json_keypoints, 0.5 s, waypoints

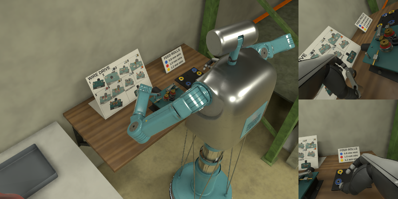R 352 -309 156, 25 70 -67, 94 -34 0, 19, tips 15 23 124, 15 70 126, 7 43 74. L 448 179 134, 0 1 -100, -89 45 0, 46, tips 15 -6 124, 15 -88 125, 6 -44 63. Base. Camera -483 970 1461, 50 -46 -73, -67 -74 0
{"right": {"points": [321.5, -393.4, 235.6, 333.3, -302.7, 155.5, 370.2, -316.0, 155.5], "thumb": [15.0, 22.7, 124.1], "index": [15.3, 70.3, 125.6], "middle": [6.5, 43.3, 74.4]}, "left": {"points": [447.9, 178.0, 253.6, 418.6, 193.7, 133.7, 477.2, 164.4, 133.5], "thumb": [15.0, -5.5, 124.4], "index": [14.7, -87.8, 125.3], "middle": [6.0, -44.5, 62.9]}, "base": [0.0, 0.0, 0.000]}

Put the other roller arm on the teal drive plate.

{"right": {"points": [321.4, -393.6, 235.7, 333.3, -302.9, 155.6, 370.1, -316.1, 155.6], "thumb": [14.5, 22.6, 124.1], "index": [15.3, 70.9, 124.8], "middle": [6.5, 43.4, 74.6]}, "left": {"points": [447.4, 123.2, 278.3, 435.8, 146.4, 158.5, 457.0, 101.0, 158.1], "thumb": [16.1, -22.3, 123.6], "index": [15.9, -71.2, 124.8], "middle": [6.0, -44.5, 62.8]}, "base": [-0.1, 0.1, 0.000]}
